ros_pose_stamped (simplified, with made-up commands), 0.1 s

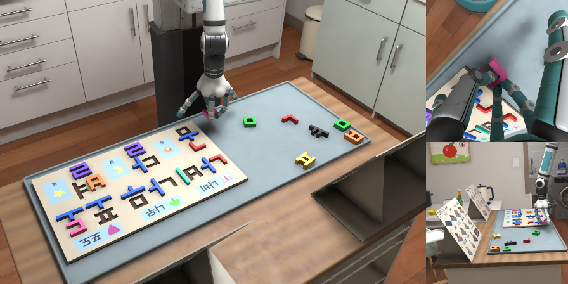R 465 -158 862, 0 0 -100, 100 4 0, 10, tips 0 -12 147, 105 -34 136, 7 11 147, -8 12 147, -104 -34 136. Base. Camera 1476 -678 1698, -68 35 -65, 45 89 1
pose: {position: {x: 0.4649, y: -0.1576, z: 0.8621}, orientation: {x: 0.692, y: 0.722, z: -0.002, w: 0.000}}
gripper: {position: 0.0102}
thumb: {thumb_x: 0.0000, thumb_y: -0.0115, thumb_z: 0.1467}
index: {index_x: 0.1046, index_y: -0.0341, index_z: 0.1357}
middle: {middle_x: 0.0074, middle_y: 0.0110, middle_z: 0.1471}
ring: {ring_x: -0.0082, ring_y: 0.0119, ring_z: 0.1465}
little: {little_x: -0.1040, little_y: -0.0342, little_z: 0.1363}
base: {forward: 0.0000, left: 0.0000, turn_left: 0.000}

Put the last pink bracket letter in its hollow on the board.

pose: {position: {x: 0.4791, y: -0.1953, z: 0.8704}, orientation: {x: 0.595, y: 0.803, z: -0.003, w: 0.000}}
gripper: {position: 0.0000}
thumb: {thumb_x: 0.0000, thumb_y: -0.0076, thumb_z: 0.1445}
index: {index_x: 0.1040, index_y: -0.0340, index_z: 0.1362}
middle: {middle_x: 0.0066, middle_y: 0.0080, middle_z: 0.1458}
ring: {ring_x: -0.0080, ring_y: 0.0100, ring_z: 0.1459}
little: {little_x: -0.1034, little_y: -0.0341, little_z: 0.1368}
